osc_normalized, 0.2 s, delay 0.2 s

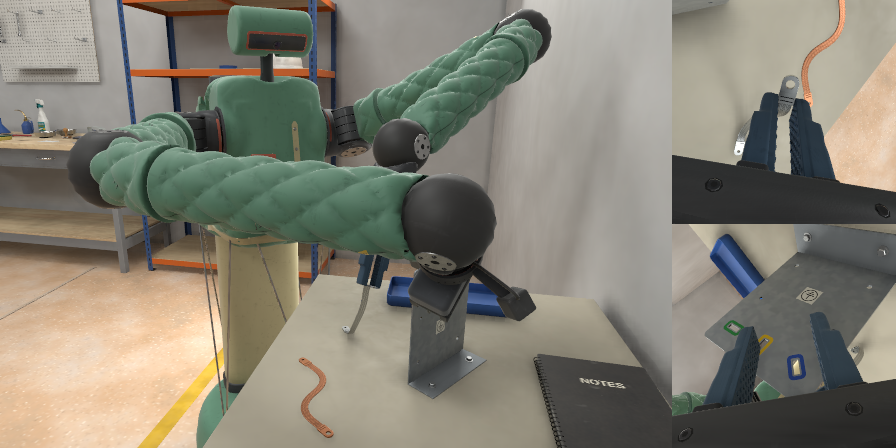R 905 1 154, -54 52 -66, 23 -67 -71, 40. L 781 -56 134, 23 -36 -90, -15 -93 33, 11. Camera 1348 -365 409, -88 39 -28, 41 91 0

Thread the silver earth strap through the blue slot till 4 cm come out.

[0.002, 0.003, -0.002, 0.000, 0.000, 0.000, 0.28, 0.039, 0.062, 0.035, -0.248, 0.021, 0.227, 0.87]
